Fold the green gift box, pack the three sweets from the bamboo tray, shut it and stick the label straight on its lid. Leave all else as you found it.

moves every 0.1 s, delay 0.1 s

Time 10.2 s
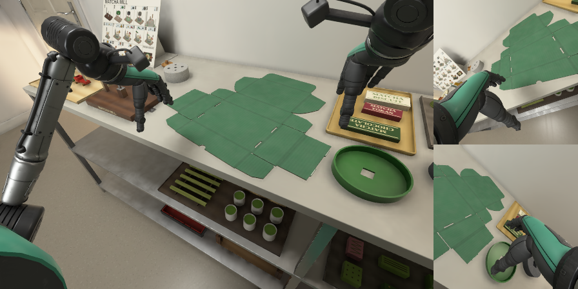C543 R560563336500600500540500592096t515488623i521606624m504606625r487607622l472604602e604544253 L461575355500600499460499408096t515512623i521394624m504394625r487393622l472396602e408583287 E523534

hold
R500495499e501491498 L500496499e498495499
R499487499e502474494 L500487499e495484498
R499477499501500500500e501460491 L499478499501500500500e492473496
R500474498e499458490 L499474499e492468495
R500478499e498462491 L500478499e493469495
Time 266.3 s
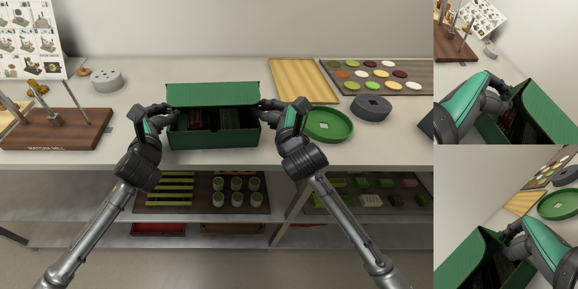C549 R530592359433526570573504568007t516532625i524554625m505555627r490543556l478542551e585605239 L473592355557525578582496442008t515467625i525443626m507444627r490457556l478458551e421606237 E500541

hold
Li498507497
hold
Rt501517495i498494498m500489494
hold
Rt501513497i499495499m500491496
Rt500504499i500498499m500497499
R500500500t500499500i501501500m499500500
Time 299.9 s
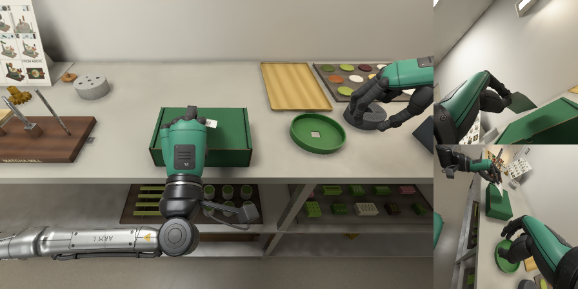C549 R575570322492600505412491547026t515527624i524567626m507568625r490540566l478539559e630538234 L494578328501537593499593463000t515460624i524451625m506448625r490457556l478458551e407583268 E500541

R480503509500498498500 L500502511503500500500
R464506519500496497500 L502505522506500500500t505480492
R454507525500496496500 L502507528507500500500
R451507525501496495500 L502507528507500500500
R451506524501496495500 L501512520507500499500
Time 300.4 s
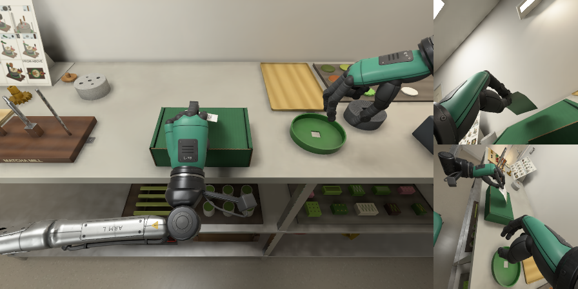C549 R563572328496600504410495544026t515527624i524567626m507568625r490540566l478539559e625553249 L494580336501531595499595469000t515460624i524451625m506448625r490457556l478458551e408583270 E500541

R451506522501496496500 L501517511e506502503
R452506522501496496500 L500518501500501500500
R453507523501495496500 L500515495497500500500
R452507524501495496500 L500515491495500500500
R452507524501496496500 L500515491494500500500
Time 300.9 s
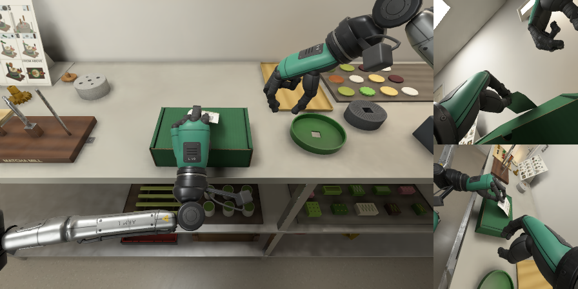C549 R538576341504600505407502536026t515527624i524567626m507568625r490540566l478539559e607562274 L495588341501527596500596473000t515460624i524451625m506448625r490457556l478458551e411584270 E500541

R452507523501496496500e461495530 L500515491493500500500
R453507523501496497500 L500513492493500500500
R453507523502496497500 L500508495495500500500
R456507522502496497500
R472505514501497498500
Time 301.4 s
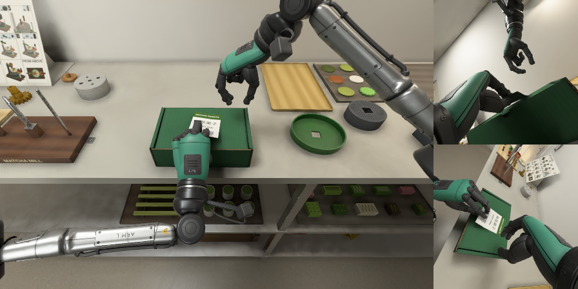C549 R511580355512599506405510528026t515527624i524567626m507568625r490540566l478539559e580559292 L495595337501537593500593463000t515460624i524451625m506448625r490457556l478458551e411586268 E500541

hold
hold
hold
hold
hold
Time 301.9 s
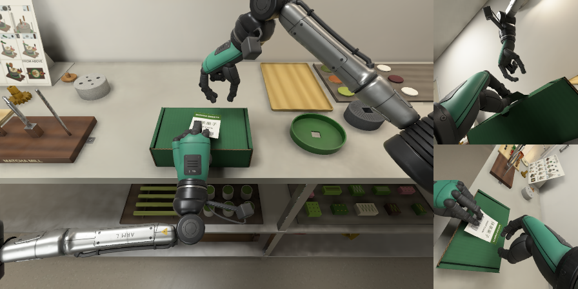C549 R506581357513599507404511527026t515527624i524567626m507568625r490540566l478539559e578558293 L495595337501537593500593463000t515460624i524451625m506448625r490457556l478458551e410586268 E500541

R499499501 Li498505498m500506498
R499499501
hold
hold
R496503501498500500500 L500500500500498499500
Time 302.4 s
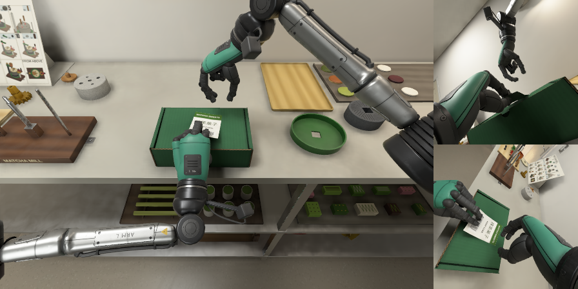C549 R506581357513599507404510527026t515527624i524567626m507568625r490540566l478539559e578558293 L495595337501537593500593463000t515459624i523451625m507448626r490457556l478458551e411586268 E500541

R493506502495501501500 L499500501500496497500
R491508503494501502500 L499500501500496496500
R492507503494501502500 L499500501500496496500
R492507503494500502500 L499500501500495497500m499507497
R493506503494500502500 L500500501500495497500
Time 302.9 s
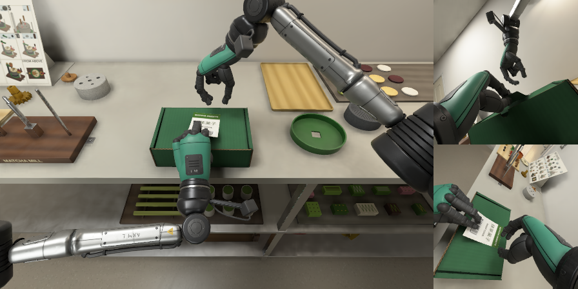C549 R502584358511599498404511527026t515527624i524567626m507568625r490540566l478539559e572558295 L494595337497537593508593463000t515459624i523451625m507448626r490457556l478458551e414589267 E500541

R495504502
L500500500500499499500
hold
hold
R500500500
hold
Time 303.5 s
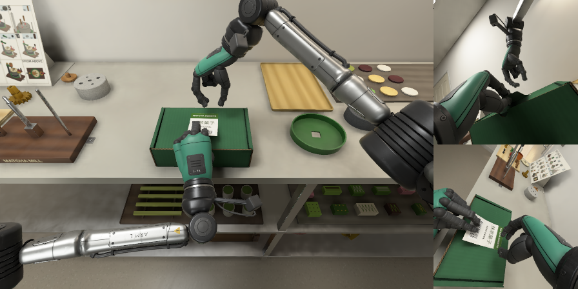C549 R501586359509599494404510526026t515527624i524567626m507568625r490540566l478539559e570558295 L494595338495537593511592463000t515460624i523451625m506448626r490457556l478458551e416590267 E500541

L500499500
hold
hold
hold
R499504499 Li499504498m499507496
R498508499 L501499500500499500500
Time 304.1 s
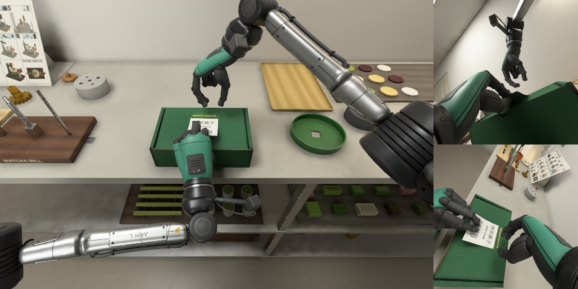C549 R500586359509599494404510526026t515527624i524567626m507568625r490540566l478539559e570558295 L494595338495537593511592463000t515460624i523451625m506448626r490457556l478458551e416590268 E500541

R498511499 L501499500500498500500
R498510499 L500500500500498500500
R498511499 L500500500
R498511499
R498510500
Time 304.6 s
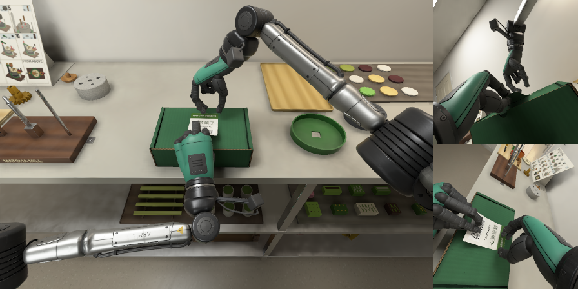C549 R499592358509599494404511526026t515527624i524567626m507568625r490540566l478539559e569561295 L495595338493537592512592464000t515459624i523451625m506448626r490457556l478458551e417590268 E500541

R499510500
R500510500
R501510500
R501506500
R501505500i500501500
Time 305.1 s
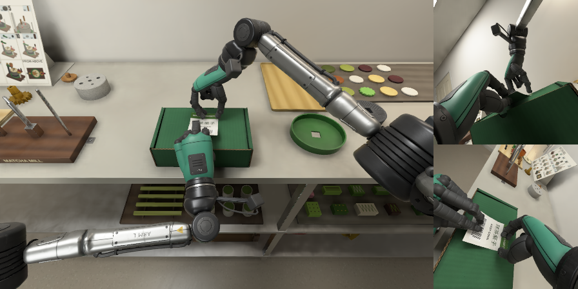C549 R499596359509599494404510526025t515527624i524566625m506567624r490540566l478539559e569563294 L495595338493537592512592464000t515460624i524450625m506448626r490457556l478458551e417590268 E500541

R501505500m500501501
Ri500502500 L500500500
Rm500502502
Ri500503501
Lt503484494i500501500m500505497
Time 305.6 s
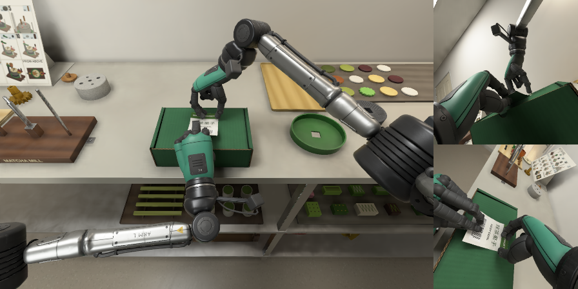C549 R498596359508600495404509526024t515527624i523566625m506566624r490540566l478539559e569563294 L495595338493537592512592464000t515460624i524450625m506448626r490457556l478458551e417590268 E500541

R502506500i500503501 L500499501497500500500t501495498m500502499
R502508500m500503502 L500499501494500500500t500501500i500499500m499500500e498497503
Ri501504501 L500498501490500500500t500502500m499499500
Rm500504503 L500497502487500500500t500502500i500498501m500498500
L500496503485500500500t500502500i500496501m500497500
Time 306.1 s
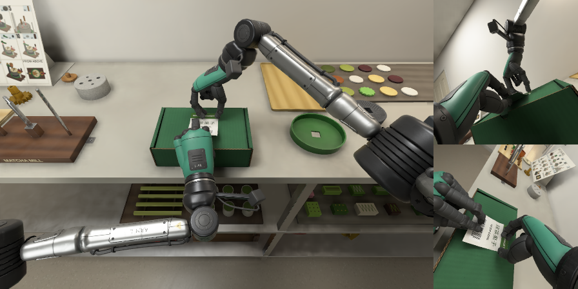C549 R498596359508600495404509526024t515527624i523566625m506566624r490540566l478539559e569563294 L494595338493549587512587452000t515462624i523451625m506446626r490457556l478458551e416589269 E500541

L499496504484500500500t500505500i501491501m500494500r500501501l500501501
Ri501505501m500505503 L500497504483500500500t500508500i500487501m500494500r500503503
L500498504483500500500t500508500i501489500r500502506l501502505e502496507
L500498504483500500500t499507500i500492500l501501504e503495508
Rm500506503 L500498503483500500500i500498499
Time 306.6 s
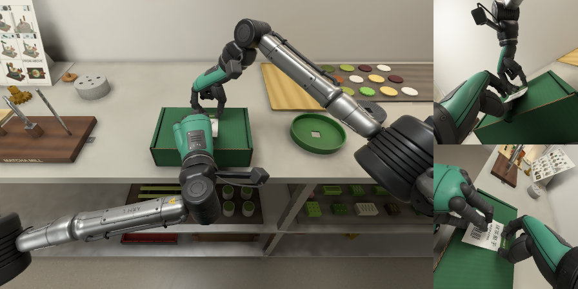C549 R498596359508600495404509526024t515527624i524566625m506566625r490540566l478539559e569563294 L494594339492573568512569428017t515471624i524439626m506439626r490460561l479460555e417588271 E500541

L500499502483500500500i500500499r500500502l500500502
Ri500505501 L501499501483500500500r500500502
Rm500507503 L501499500483500500500t499500500r500500502l500500502
L500499501484500500500t500496500r500500502
L500499500486500500500t500495500r500500502l500500502
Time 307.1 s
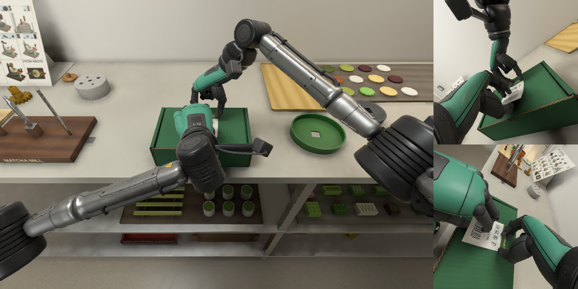C549 R499596359508600495404509526025t515527624i524567625m506567625r490540566l478539559e569563294 L494594339492590544511544411018t515472624i524439625m506439626r490460564l478460557e421587275 E500541

L500498498489500500500r500500502e504496506
L500497494
Rm501507504 L499496490t500499500l501500501
Ri501504501 L499493486501500500500
L500490485503500500500
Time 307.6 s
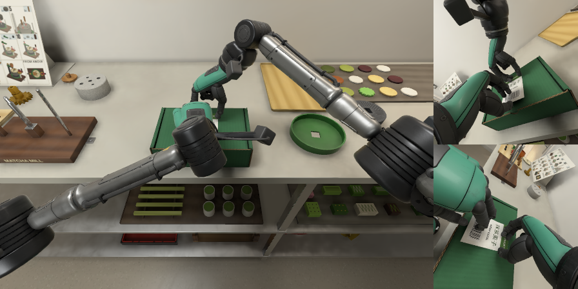C549 R499596359508600495404509526026t515527624i524568626m506566625r490540566l478539559e569563294 L494592334492593535511536407014t515468624i524439625m506439626r490460566l479461559e422586276 E500541

Rm501508503 L500493490
L500498496501500500500
hold
hold
Rm500509503
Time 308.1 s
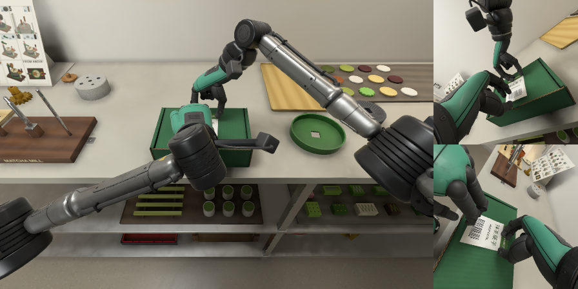C549 R499596359508600495404509526026t515527624i524568626m507567625r490540566l478539559e569563294 L494590331492592538511538408014t515468624i524439625m506439626r490460566l479461559e422587276 E500541

Ri500502500
L500501502
L500501503
Ri500501501
hold
Ri500501501
hold
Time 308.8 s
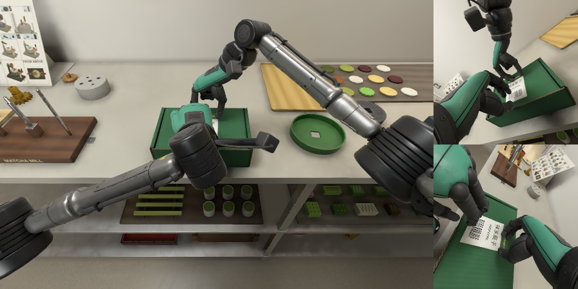C549 R499596359508600495404509526026t515527624i524568626m506567625r490540566l478539559e569563294 L494591331492592538511538408014t515468624i524439625m506439626r490460566l479461559e422587276 E500541

R501503499500500498500m500509503 L488495504498504500500
R500494497501500497500i501500500 L469484508494512501500
R499487494503500497500i500499500m501508503 L454477511492519501500e444475483
R498484493504499498500i500498499m501503501 L447477510492521501500e438469475
R500488484505499498500m500494498e515499497 L445483509492521501500e441466467
